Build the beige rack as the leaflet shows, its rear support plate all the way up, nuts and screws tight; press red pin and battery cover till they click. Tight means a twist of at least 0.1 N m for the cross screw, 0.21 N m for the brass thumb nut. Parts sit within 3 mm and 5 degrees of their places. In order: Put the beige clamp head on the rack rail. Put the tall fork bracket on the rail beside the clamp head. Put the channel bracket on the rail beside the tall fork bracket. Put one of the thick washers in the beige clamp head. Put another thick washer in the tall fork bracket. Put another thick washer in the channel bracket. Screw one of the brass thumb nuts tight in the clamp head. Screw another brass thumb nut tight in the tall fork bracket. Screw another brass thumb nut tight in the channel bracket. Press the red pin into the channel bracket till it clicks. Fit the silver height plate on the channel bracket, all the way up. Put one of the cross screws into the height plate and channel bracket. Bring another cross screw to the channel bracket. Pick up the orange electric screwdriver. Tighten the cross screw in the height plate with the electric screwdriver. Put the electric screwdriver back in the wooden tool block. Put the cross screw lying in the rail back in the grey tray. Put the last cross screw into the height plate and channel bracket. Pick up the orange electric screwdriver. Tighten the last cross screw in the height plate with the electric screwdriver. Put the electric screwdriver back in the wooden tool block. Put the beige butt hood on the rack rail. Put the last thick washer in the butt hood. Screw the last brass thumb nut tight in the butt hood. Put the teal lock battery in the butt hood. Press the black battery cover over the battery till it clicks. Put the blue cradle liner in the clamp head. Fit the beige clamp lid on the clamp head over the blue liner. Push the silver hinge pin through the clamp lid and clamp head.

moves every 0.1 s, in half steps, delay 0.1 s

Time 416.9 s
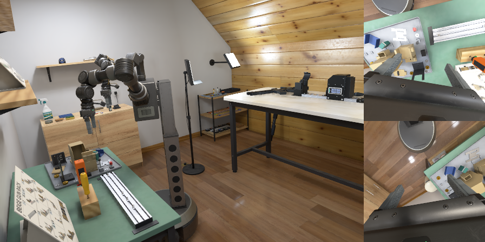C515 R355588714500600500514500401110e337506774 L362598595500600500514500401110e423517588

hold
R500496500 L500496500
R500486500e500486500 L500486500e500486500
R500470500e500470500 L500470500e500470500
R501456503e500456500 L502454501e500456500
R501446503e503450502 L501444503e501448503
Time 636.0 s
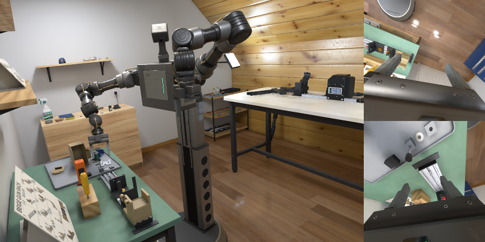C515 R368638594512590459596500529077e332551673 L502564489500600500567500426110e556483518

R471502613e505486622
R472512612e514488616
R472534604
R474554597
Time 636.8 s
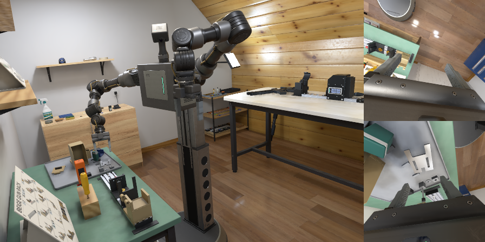C515 R358649632513590459595500530077e337552712 L502564489500600500567500426110e556483518

R493522526
hold
hold
hold
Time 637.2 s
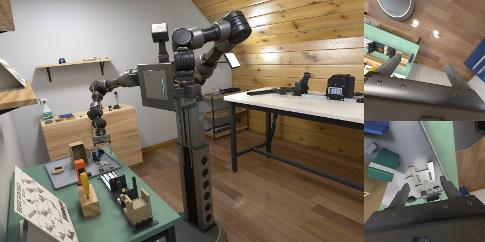C515 R356655639513590459595500530077e339554716 L502564489500600500567500426110e556483518

R499516495500498500500
R498530492
R500544493
R499546495
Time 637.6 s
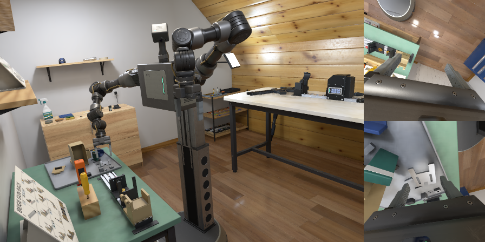C515 R356658638513590459595500531077e339556715 L502564489500600500567500426110e556483518

R499542497502500501500
R500532500
hold
R502506501
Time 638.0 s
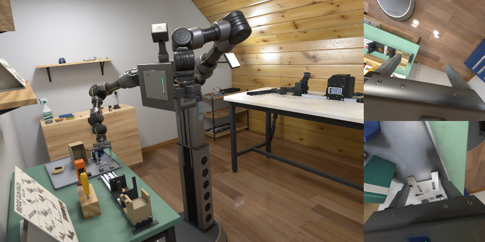C515 R356666637513591460595500531077e339560711 L502564489500600500567500426110e556483518

R500500500
hold
hold
R500500500500500500481
Re496494495
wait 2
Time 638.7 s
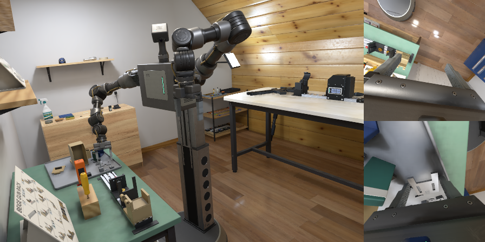C515 R356666637513591460595500531068e339560711 L502564489500600500567500426110e556483518

hold
hold
R500490500
R500470500
R502444492496492502500
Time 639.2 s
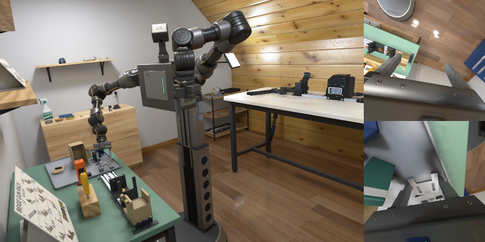C515 R356666637513591460595500531067e338560710 L502564489500600500567500426110e556483518

R508422479491476506500
R516410463486456512500
R522408448480442518500
R527418439474432524500
